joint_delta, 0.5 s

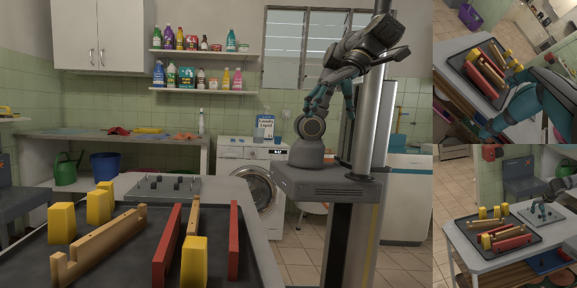R joints 11 -15 89 99 -22 75 84, 171 362 324, 0 0 -100, 100 0 0, 81, tips 13 -10 103, 18 89 104, 3 90 105. Torso joints 550. Base. Camera 457 898 325, -4 -99 -15, -100 4 4

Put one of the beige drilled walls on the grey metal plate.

R494501495501499501501500 B512612473
